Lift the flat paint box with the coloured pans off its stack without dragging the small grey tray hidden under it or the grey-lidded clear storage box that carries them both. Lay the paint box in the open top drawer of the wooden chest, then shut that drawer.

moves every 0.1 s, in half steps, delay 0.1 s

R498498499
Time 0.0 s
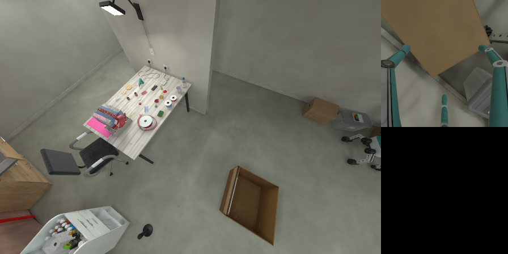C563 R999963460500600500404500527175t500404700i583548700m417548700e999835391

R483496508500494500500
R459494521500484500500
R427492537500474500500
R402490553500464500500
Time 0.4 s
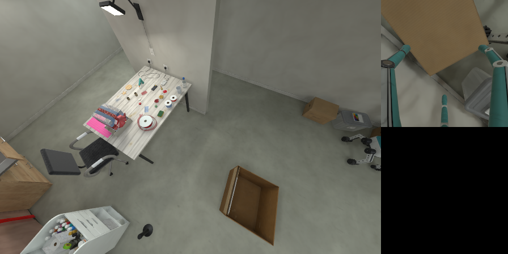C563 R999963462500600500402500521175t500404700i583548700m417548700e999837393

R385488561500458500500
R378488565501454498500
R375488566501454498500
R373488568501452498500
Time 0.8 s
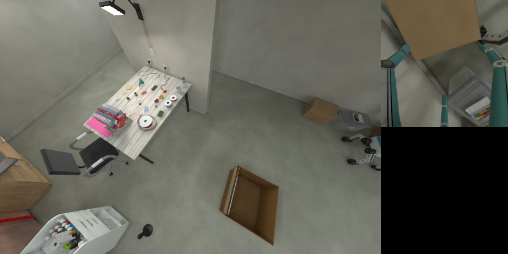C563 R999962471500600500400500500175t500404700i583548700m417548700e999842400

R373488568500452500500e452540590
R373488568500452500500e447534593
R375488568500454500500e442532596
R373488568500454500500e436530594
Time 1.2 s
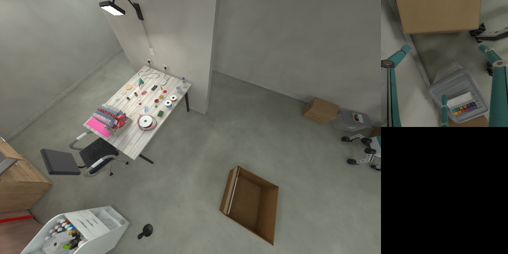C563 R999961482500600500403500474175t500404700i583548700m417548700e999850414

R373488566500454500500e430526594
R373488568500452500500e425522595
R373488568500452500500e419518594
R373488568502452501500e416514592
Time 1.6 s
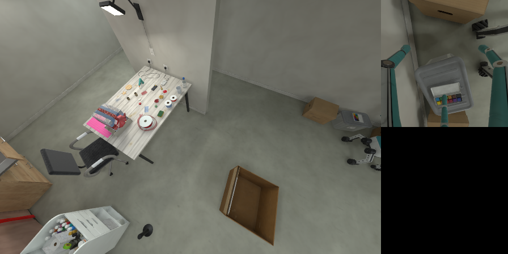C563 R999959493500600500413500450175t500404700i583548700m417548700e999854430

R375488566502452501500
R373486566502454501500
R375486568501454498500
R373488568501454498500
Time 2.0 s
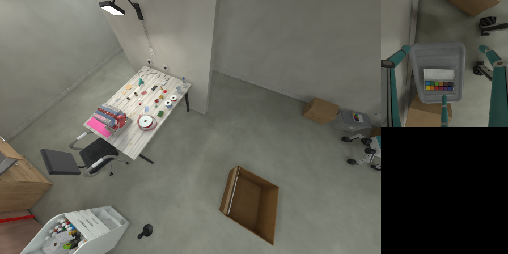C563 R999958504500600500429500429175t500404700i583548700m417548700e999856445

R377488567500454500500
R383488560500456500500
R395488555502460501500
R408490547502466501500
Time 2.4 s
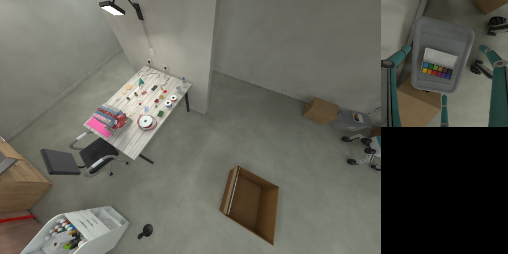C563 R999956516500600499452500412175t500404700i583548700m417548700e999855460

R434492535502476501500
R461494520
hold
hold
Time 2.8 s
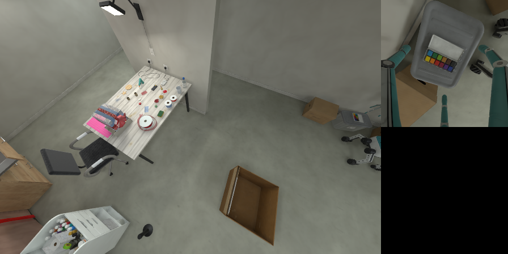C563 R999955520500600500461500408175t500404700i583548700m417548700e999854463

hold
hold
hold
R499498498
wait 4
R499510498e498516499
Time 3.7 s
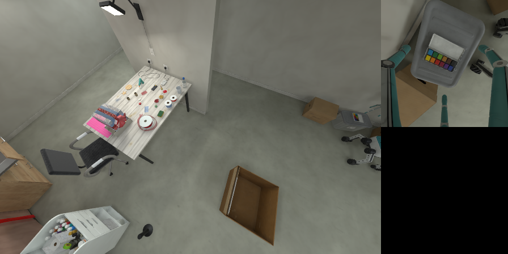C563 R999955520500600500461500408175t500404700i583548700m417548700e999854463

R497528495498498499500e501544498
R498550493e503574497
R498566493e504592495
R497572495e503596497
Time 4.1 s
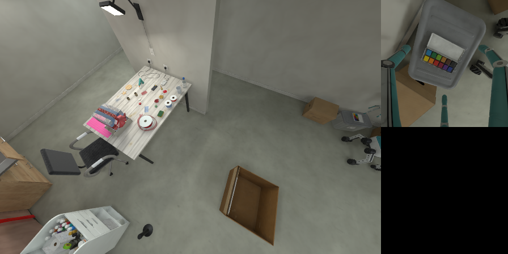C563 R999962519500600499462499408175t500404700i583548700m417548700e999863463

R497566497500500500500e506590500
R498560499e507584504
R498556499e511580505
R499552502e510580507
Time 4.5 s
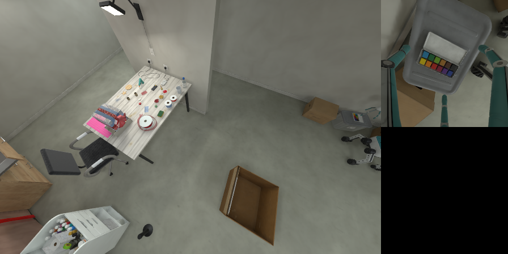C563 R999972519500600499462499408175t500404700i583548700m417548700e999874463

R499550502e512580508
R501540504e514578508
R503522505502500499500e514564508
R503506505e509540505
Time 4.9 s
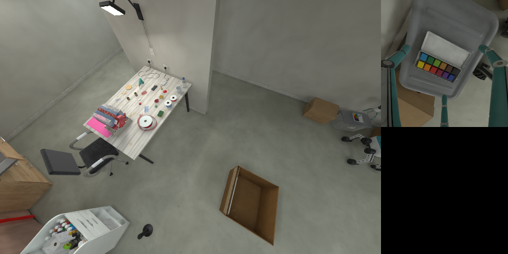C563 R999980520500600499462499408175t500404700i583548700m417548700e999890464

R501498504
hold
hold
hold
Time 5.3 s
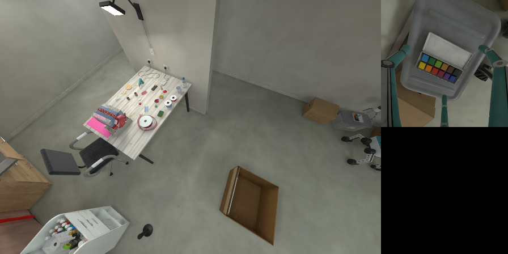C563 R999980521500600500462500408175t500404700i583548700m417548700e999892465

hold
hold
R494520500500496500500
R490542506500494500500
R488564507500490500500
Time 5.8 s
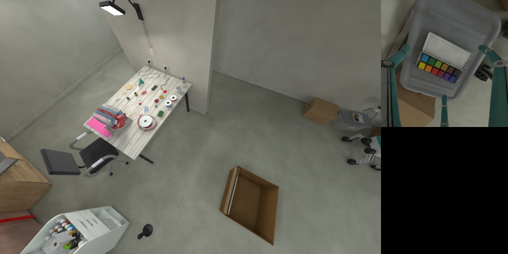C563 R999981521500600500462500407175t500404700i583548700m417548700e999892464

R490572507502490501500
R493570504
R495564503
R498554501
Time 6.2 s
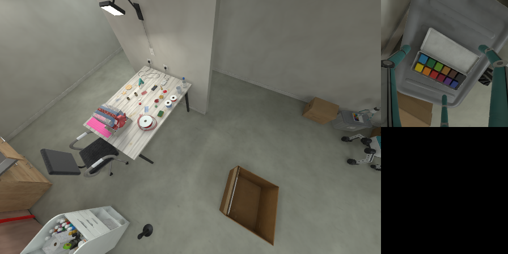C563 R999991522500600500467500406175t500404700i583548700m417548700e999894464

R498542499
R499526498
hold
hold
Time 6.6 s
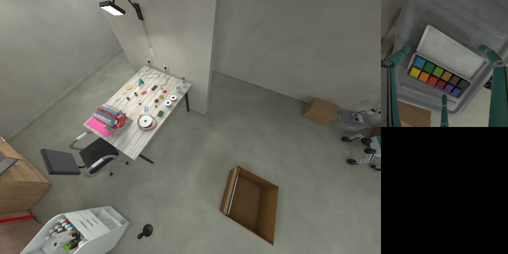C563 R999999522500600500467500405175t500404700i583548700m417548700e999896463

hold
hold
R500498500t500505500i496498500m504498500
hold
Rt500505500i496498500m504498500
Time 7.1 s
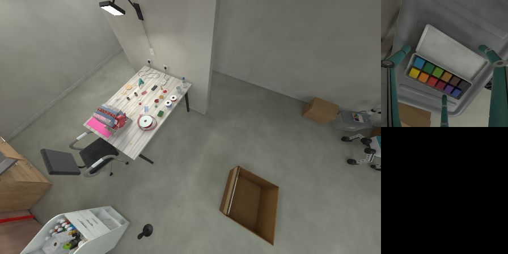C563 R999999522500600500467500405173t500407700i580546700m420546700e999896463

Rt500505500i496498500m504498500
Rt500505500i496498500m504498500
Rt500504500i497498500m503498500
Rt500504500i497498500m503498500
Rt500504500i497498500m503498500
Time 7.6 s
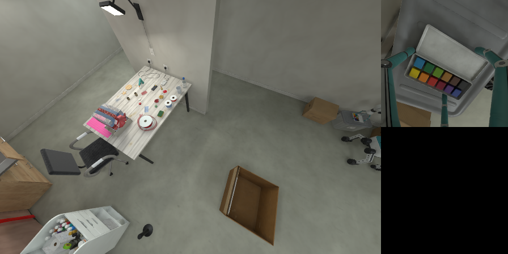C563 R999999522500600501467500405158t500415700i574543700m426543700e999896463

Rt500504500i497498500m503498500
Rt500504500i501500500m503498500
Rt500499500i499500500m501500500
Rt500506501i490495502m509495502
Rt500513502i481489503m517490503
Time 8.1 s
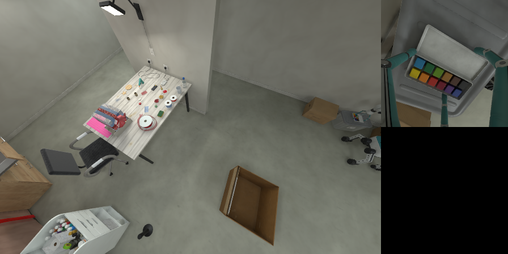C563 R999999522500600501467500405153t500419700i573542700m428542700e999896463

Rt500518502i475486503m524486503
R498488499m524487503
R498472499i476488503m525487503
R500452500i476490503
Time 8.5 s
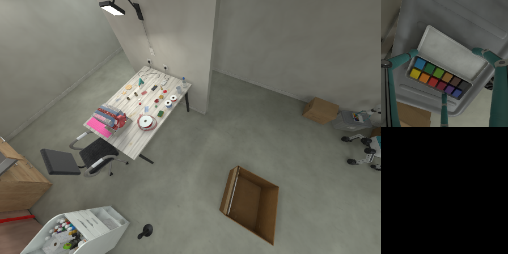C563 R999999522500600500467500405147t500423700i571539700m429540700e999896463

R500436500
R501422498
R499408498
R501396498498506499500
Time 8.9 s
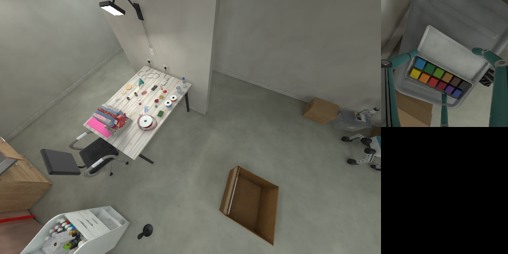C563 R999989522500600501467501405147t500423700i571539700m429540700e999894464

R504390495498516499500i475491503m526487503
R504388493498528499500
R507388490500538500500
R508390488500544500500
